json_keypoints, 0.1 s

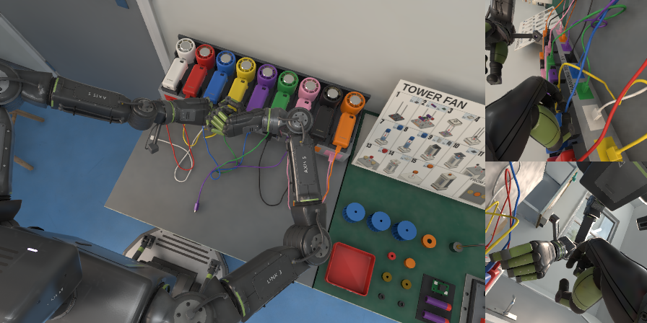R 520 -72 219, 39 92 -3, -92 39 0, 10, tips 17 29 106, 18 65 108, 7 43 74, -10 40 66, -21 39 59. L 563 -25 94, 71 -2 -71, -6 100 -8, 0, tips 18 -37 106, 20 -52 107, 6 -45 63, -10 -43 56, -22 -42 51. Base. Camera 174 -274 951, 30 10 -95, 34 -94 1
{"right": {"points": [472.6, -182.2, 223.7, 533.3, -77.7, 219.6, 505.9, -66.0, 219.4], "thumb": [17.3, 29.3, 106.3], "index": [17.7, 65.1, 107.7], "middle": [6.5, 43.2, 74.1], "ring": [-10.2, 40.5, 66.0], "little": [-21.1, 39.4, 59.2]}, "left": {"points": [478.1, -23.0, 179.4, 562.2, -15.1, 93.6, 563.3, -35.0, 95.2], "thumb": [17.7, -37.1, 105.7], "index": [19.8, -51.6, 107.5], "middle": [6.2, -45.4, 62.8], "ring": [-10.5, -43.2, 55.7], "little": [-22.0, -42.0, 50.7]}, "base": [0.0, 0.0, 0.000]}

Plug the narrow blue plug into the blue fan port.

{"right": {"points": [472.9, -182.6, 223.6, 533.7, -78.1, 219.4, 506.1, -66.4, 219.3], "thumb": [16.9, 29.9, 106.4], "index": [16.9, 64.9, 107.6], "middle": [6.5, 43.2, 74.2], "ring": [-10.2, 40.5, 66.2], "little": [-21.5, 39.5, 58.6]}, "left": {"points": [481.3, -19.7, 180.0, 565.6, -14.4, 94.2, 566.7, -34.8, 96.5], "thumb": [18.9, -49.2, 99.8], "index": [21.1, -40.6, 100.5], "middle": [6.2, -44.6, 63.5], "ring": [-10.7, -43.5, 55.5], "little": [-21.6, -41.9, 50.7]}, "base": [0.1, 0.1, 0.000]}
